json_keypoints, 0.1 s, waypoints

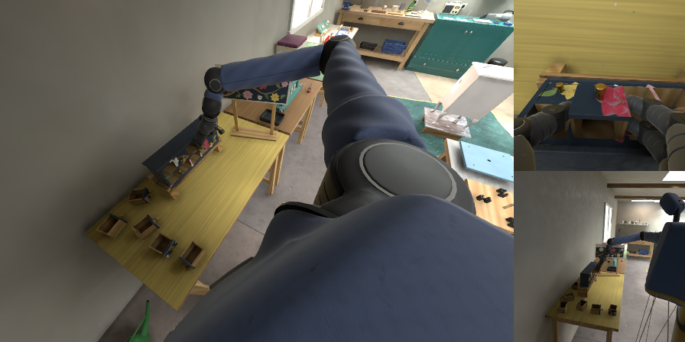R 798 -348 226, 38 12 -92, -28 96 1, 65, tips 0 -44 176, 15 43 178, -15 43 178. Base. Camera 110 -61 865, 43 -42 -80, -70 -71 0
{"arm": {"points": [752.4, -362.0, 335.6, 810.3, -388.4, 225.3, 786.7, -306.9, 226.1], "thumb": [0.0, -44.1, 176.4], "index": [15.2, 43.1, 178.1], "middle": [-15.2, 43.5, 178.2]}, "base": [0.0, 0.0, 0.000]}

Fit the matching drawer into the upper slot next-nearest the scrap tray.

{"arm": {"points": [752.1, -362.3, 335.4, 808.6, -382.4, 225.5, 788.8, -314.0, 225.9], "thumb": [0.0, -43.1, 176.5], "index": [15.2, 42.1, 178.1], "middle": [-15.2, 42.5, 178.2]}}
